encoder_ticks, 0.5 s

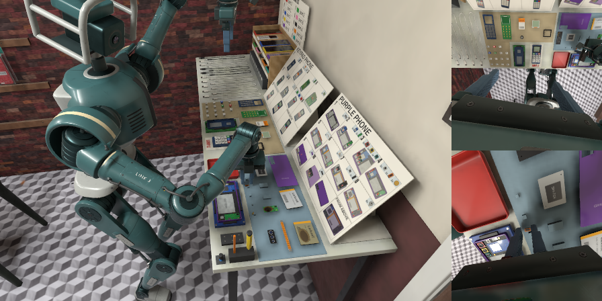R joints 66 18 -71 88 -113 99 147, 472 -45 25, 0 0 -100, 99 13 0, 19. L joints 155 45 -123 93 -47 106 -139, 381 263 401, 0 0 -100, 0 -100 0, 110. Torso joints 385. Base. Camera 488 -760 776, -9 75 -65, 99 11 -2
2802,2249,1236,3047,760,3180,3718,19,3811,2565,654,3106,1511,3259,465,110,385,0,0,2048

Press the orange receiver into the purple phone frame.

2787,2244,1235,3034,744,3169,3772,19,3811,2565,654,3106,1511,3258,465,110,385,0,0,2048
